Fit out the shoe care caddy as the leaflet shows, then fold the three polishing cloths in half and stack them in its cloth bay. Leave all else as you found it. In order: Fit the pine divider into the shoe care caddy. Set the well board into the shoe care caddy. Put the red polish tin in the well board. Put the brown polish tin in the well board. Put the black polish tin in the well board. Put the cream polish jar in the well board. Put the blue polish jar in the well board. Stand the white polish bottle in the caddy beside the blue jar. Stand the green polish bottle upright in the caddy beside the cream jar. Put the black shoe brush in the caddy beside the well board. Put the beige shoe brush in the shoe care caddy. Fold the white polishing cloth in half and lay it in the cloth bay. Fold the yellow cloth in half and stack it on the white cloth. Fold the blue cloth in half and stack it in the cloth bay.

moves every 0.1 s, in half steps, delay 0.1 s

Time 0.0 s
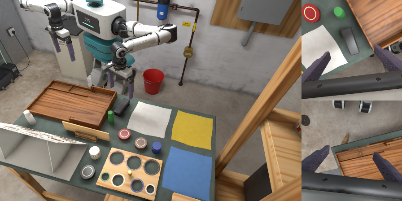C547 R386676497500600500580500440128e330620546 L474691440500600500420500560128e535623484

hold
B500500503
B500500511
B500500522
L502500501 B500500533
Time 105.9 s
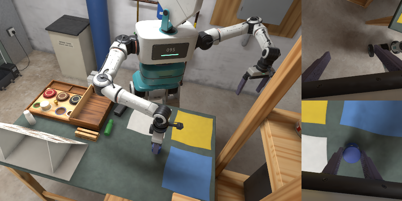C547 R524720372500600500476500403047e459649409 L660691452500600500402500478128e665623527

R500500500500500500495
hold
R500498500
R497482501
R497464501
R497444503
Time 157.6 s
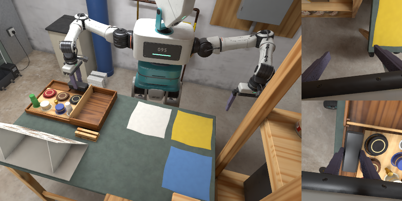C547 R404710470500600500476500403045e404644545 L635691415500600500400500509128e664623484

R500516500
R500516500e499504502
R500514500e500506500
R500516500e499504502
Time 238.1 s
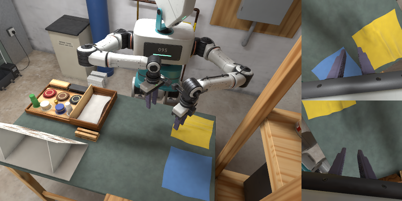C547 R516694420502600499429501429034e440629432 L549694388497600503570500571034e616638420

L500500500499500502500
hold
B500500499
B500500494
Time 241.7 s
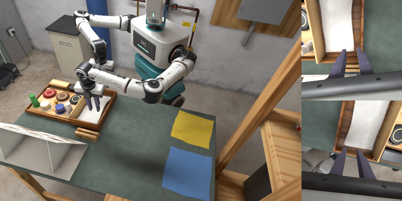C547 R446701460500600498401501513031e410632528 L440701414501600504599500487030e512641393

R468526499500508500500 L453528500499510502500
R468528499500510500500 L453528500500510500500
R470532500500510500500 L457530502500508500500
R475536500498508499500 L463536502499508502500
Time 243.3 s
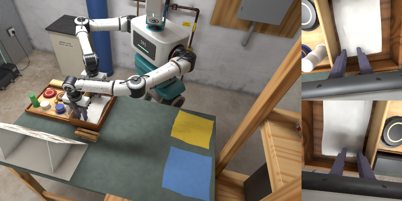C547 R432723460500600497403501523031e408644532 L421723415501600504597500477030e496652410

hold
L500502500
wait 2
R505500498 L504500499
R510500497 L509500499e508494488
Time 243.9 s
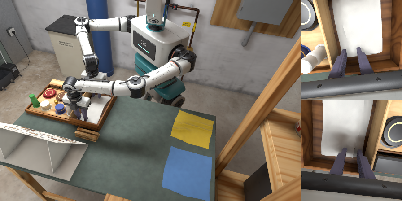C547 R432724461500600497403501523031e408644532 L421724415501600504597500477030e496652410

R511500498 L511502498e509494486
R511502498 L511502498
R511502498 L511500498
R511500498 L511500498
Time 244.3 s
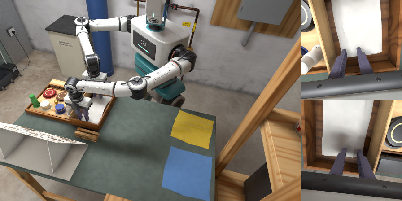C547 R434724460500600497403501524031e408644531 L423724415501600504597500477030e498651407

R511500498 L511502498
R510500497 L510502497
R507500498 L507500498
hold
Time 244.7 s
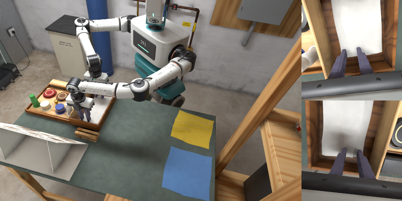C547 R437724459500600497403501523031e408644530 L426724415500600504597500477030e500651404

hold
hold
R498494499 L497494501
R496488501 L496488501
R489488502499502497500 L489488502499500496500
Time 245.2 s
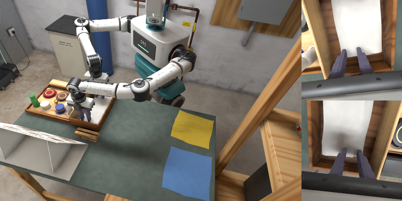C547 R437723459500600497403501523031e408644530 L426723414501600504597500477030e500651404

R483494505498502495500 L483494505498500493500
R479500505498500493500 L478500507496502492500
R480504503498500493500 L482502504496502492500
R487506502 L490506503
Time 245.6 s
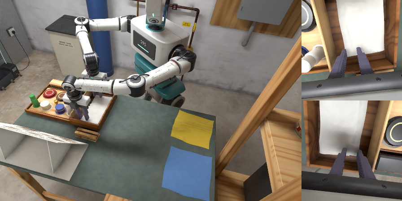C547 R434722460503600496403503524031e407644533 L423722415504600503597497477030e494650412

R497510501 L496510501
R503510499 L501512498
R500510500 L500510500
R500506500
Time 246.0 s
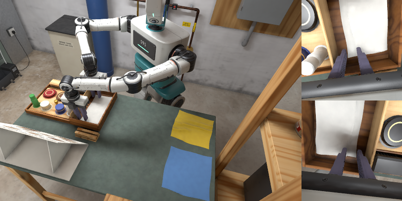C547 R432723460505600496403506524031e407645534 L421723416507600502597494476030e491651416

hold
hold
R500502500500500500497 L500502500500500500497
L500502500500500500508
hold
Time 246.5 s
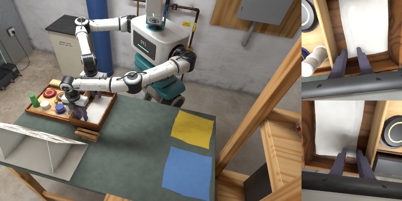C547 R432724460505600496403506524031e407645534 L421724416507600502597494476030e492651416

R500502500500500500497 L500502500501500498497
hold
R500502500500500500497
L500502500500500500508
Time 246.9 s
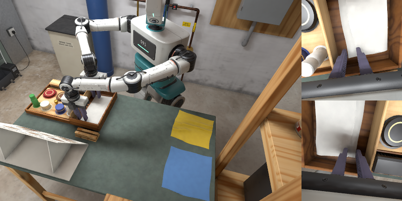C547 R432724460505600496403506524025e407645534 L421724416508600502597493476028e491651417

R500502500500500500497 L500502500500500500497
hold
R500502500498500499497
hold
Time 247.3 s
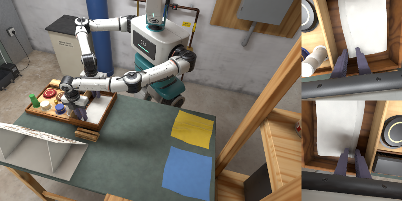C547 R432724460505600496403505524019e407645534 L421724416508600502597493476025e491651417

R500502500500500500497 L498502499500500500497
hold
R498502499500500500497 L500502500500500500497
hold
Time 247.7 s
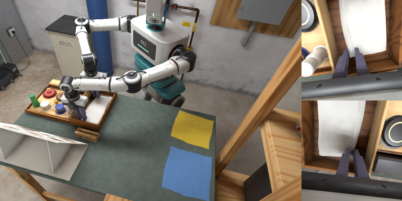C547 R432724460505600495403506524013e407645535 L421724416508600502597493476018e491651417

R497502501500500500497 L498504499500500500497
hold
R500504500500500500497 L500504500500500500497
hold
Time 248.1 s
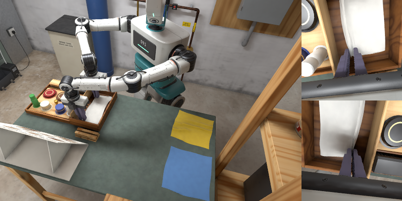C547 R432724460505600495403506524004e407645535 L421724416508600502597493476013e491651417

L500504500499500502497
hold
hold
R500502500502500501508
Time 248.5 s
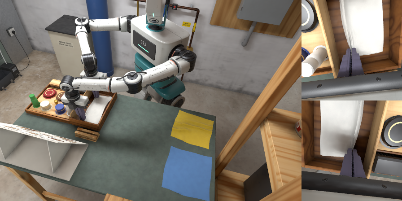C547 R432724460505600495403506524002e407645535 L421724416507600501597494476003e491651416

hold
hold
hold
R500502500501500498508
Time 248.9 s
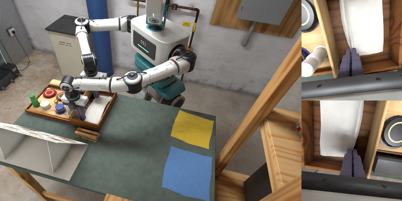C547 R432724460505600496403505524002e407645534 L421724416507600501597494476003e492651416

hold
hold
R500502500500500500505 L498504499503500499497
L498502499
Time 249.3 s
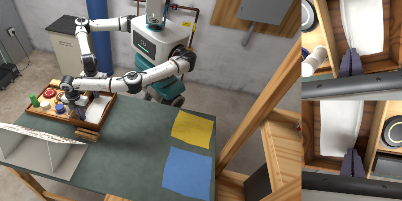C547 R432724460505600496403506524003e407645534 L421724416507600501597494476003e492651416

R500494500 L500492500501500503500
R502482501501498503500 L503480499501498504505
R503468499502498505500 L503466499502498507500
R504458499502500507500e503466491 L504458499502500507500
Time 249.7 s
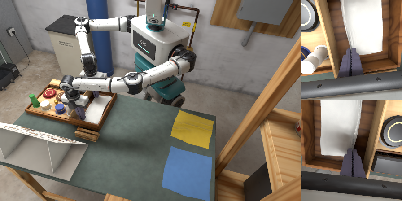C547 R432722460505600496403505524003e407644534 L421722416506600502597495477002e493650414

R503456497502500507500 L503456499502500507500e516472472
R503456499504500508500 L503456499502500505500e516472478
R503456499502500507500 L503456499502500505500
R503456499502500505500 L503458499502500507500
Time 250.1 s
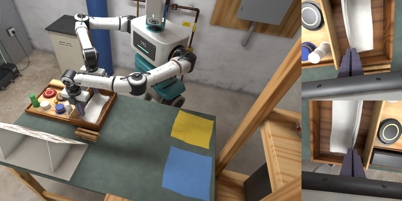C547 R433713460499600498403500523003e408638532 L422712415500600504597501477003e497645408

R503458499502500505500 L502458501502500507500
R501458498502500507500 L500456500502500505500
R500458500502500507500 L500456500502500505500
R497456501502500505500 L500458500501500504500
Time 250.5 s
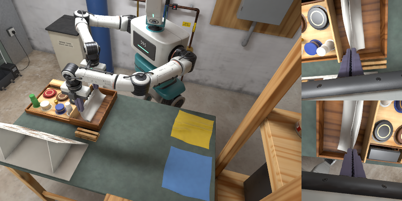C547 R433703460494600499403495523003e409632530 L422703415495600505597506477003e500641404

R496456501502500505500 L498456499501500504500
R496458501501500504500 L496456501501500504500
R496458499501500504500 L496458501502500505500
R496458501502500505500 L496458501502500505500
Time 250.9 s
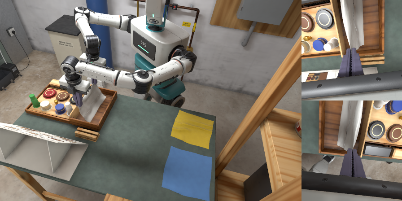C547 R433693460490600500403491523003e411627530 L422693415492600506597509477003e501637403

R496456499502500505500 L497458501501500504500
R498456499501500504500 L497456501501500504500
R497458501501500504500 L497456501501500504500e506472500
R496458501501500504500 L496458501501500504500
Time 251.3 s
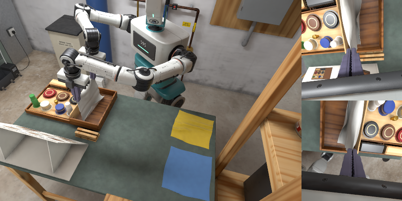C547 R432683460487599501404487523003e412622529 L421683416488599507596513477003e502633403

R496462501502500505500 L496462501501500504500
R497468501 L497468501502500505500
R498476499501500503500 L498476499
R498484499 L498484499
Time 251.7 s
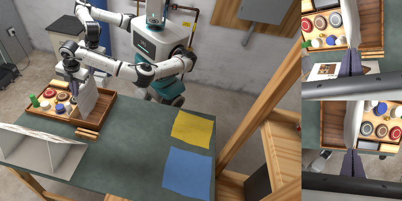C547 R431675460484599502404484523003e414617528 L420675416484599507596517477003e503628403

R498492499499500502500
R500496500 L500498500
hold
hold
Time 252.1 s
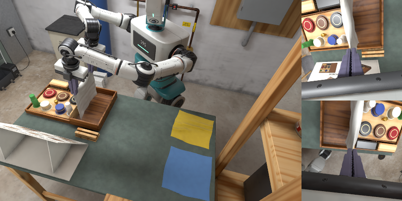C547 R431673460483599502404483523003e414616528 L420672416484598508596517477003e503628404

hold
hold
hold
hold
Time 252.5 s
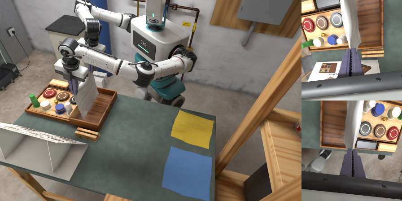C547 R431673460483599502404483523003e414616528 L420672416484598508596517477003e503628404

hold
hold
hold
hold
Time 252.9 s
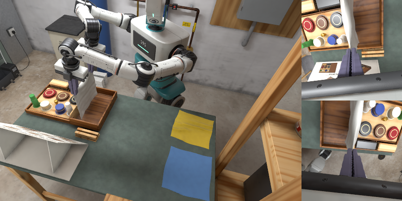C547 R431673460483599502404483523003e414616528 L420672416484598508596517477003e503628404

hold
hold
hold
hold
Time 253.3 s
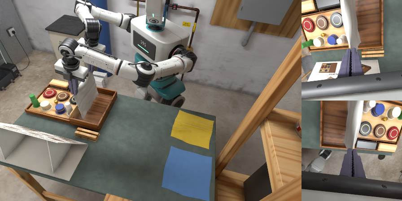C547 R431673460483599502404483523003e414616528 L420672416484598508596517477003e503628404

hold
hold
hold
hold
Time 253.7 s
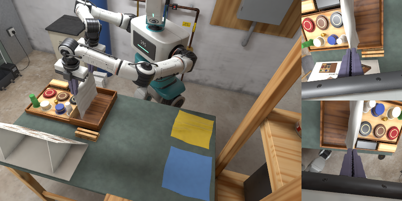C547 R431673460483599502404483523003e414616528 L420672416484598508596517477003e503628404

hold
hold
hold
hold
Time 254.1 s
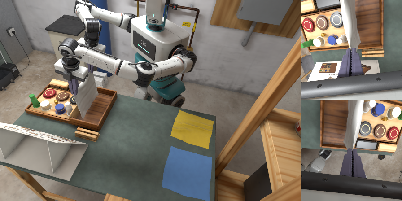C547 R431673460483599502404483523003e414616528 L420672416484598508596517477003e503628404

hold
hold
hold
hold
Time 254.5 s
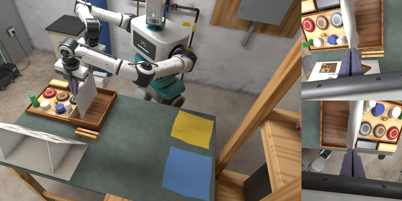C547 R431673460483599502404483523003e414616528 L420672416484598508596517477003e503628404

hold
hold
hold
R493502502 L493500502
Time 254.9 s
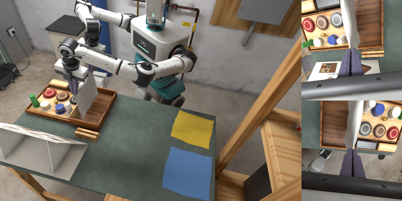C547 R431673460483599502404483523003e414616528 L420672416484598508596517477003e503628404

R486502504 L486500504
R481502506 L481500506
R478502507 L478502507
R483508505 L483508505
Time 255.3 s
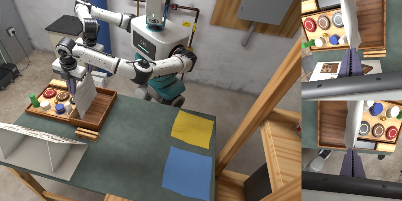C547 R428673461483599502404483523003e414617529 L417673417484598508596517477003e500627406

R493512502 L493512502
R507514498500500500500 L505516498
R516516497501500498500 L517516495
R520516497 L521516495501500498500
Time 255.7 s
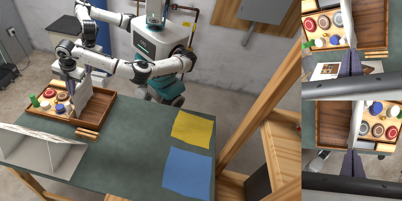C547 R427676461483599501404483523003e413618530 L417675417484598508596517477003e499628407

R521516495499500497500 L521516495
R521518495 L520518497499500497500
R520518497 L518518496499500497500
R518518496501500498500 L518518496
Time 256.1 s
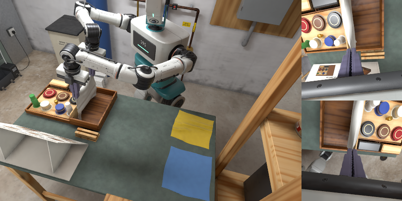C547 R432679460485599501404485523003e413619528 L421679416486599507596516477003e503631402

R517518495 L518520496501500498500
R518520496499500497500 L518520496499500496500
R518520496 L518518498
R516518497499500497500 L518518496
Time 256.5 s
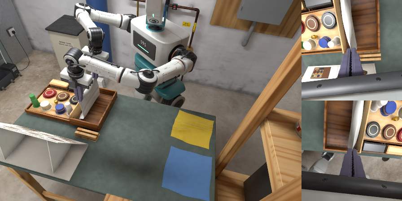C547 R436684459486599501404486523003e413621526 L425683415488599507596514477003e506633399

R518518496 L519520494501500498500
R518518496 L518520496e518504485
R518518496501500498500 L518518498
R518518496 L518516498499500497500
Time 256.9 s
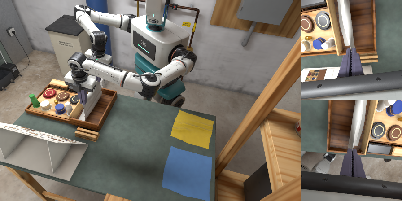C547 R440688458487599501404488523003e413623524 L429688414489599507597513477003e509635396

R518520496499500497500 L517520495
R518520496 L517520495
R517518495499500497500 L518520496501500498500
R517518495 L518518496
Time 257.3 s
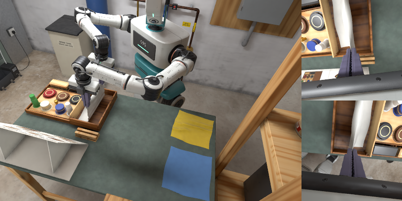C547 R444692457489599500403489523003e413625522 L433692413490599506597511477003e512637393

R518520498 L518518496499500497500
R518520496501500498500 L518520496
R518518496499500497500e503502491 L518520496499500497500
R518518496 L517518495
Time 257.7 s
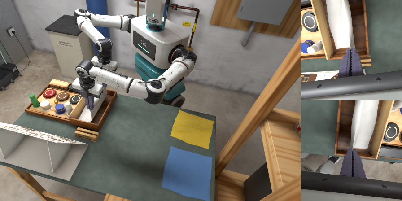C547 R448697456490600500403491523003e414627520 L437696412491599506597510477003e515639391

R518518496499500497500 L517518495501500498500
R518520496 L518520496501500498500
R517518495 L518520496
R516516497501500498500 L516516497499500497500
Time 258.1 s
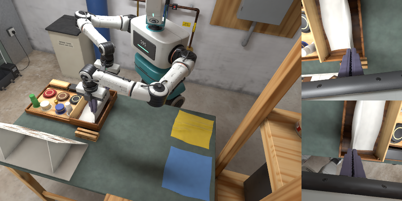C547 R452700456492600499403492523003e414628518 L441700411493600506597509477003e518642389

R513514498 L514514496
R509512499 L510510497
R507508498498500499500 L507508498
hold
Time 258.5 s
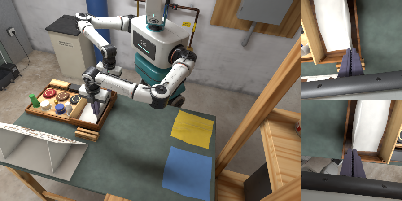C547 R455704455493600500403493523003e415630516 L444703411494600505597507477003e520643387

hold
R500500500
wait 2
R496502501 L496500501
R490502503 L490502503
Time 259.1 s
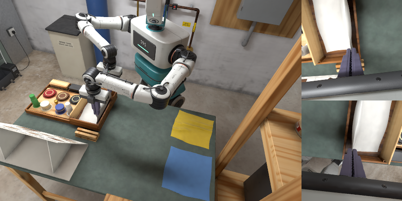C547 R455704455493600499403493523003e415630516 L444704411494600505597507477003e521643387

R483504505501500498500 L483504505501500498500
R482506504 L482506504
R479506505 L482506504498500499500
R479506505 L479506505498500499500
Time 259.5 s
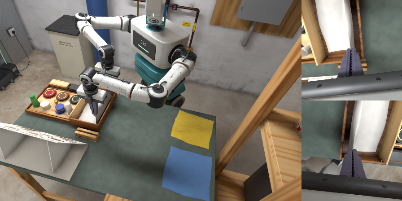C547 R452705456494600499403494523003e414631518 L441704411495600506597506477003e517644389

R481508506499500497500 L479508505
R482508504 L482510504
R482508504 L482508504
R482510504 L482508504
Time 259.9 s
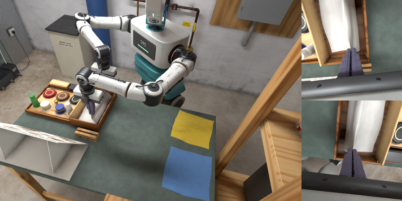C547 R448706457495600499403496523003e412632522 L437706412495600505597506477003e513644392

R482512504 L482510504
R482512504 L482512504
R484512503 L482512502
R484512503 L483514505
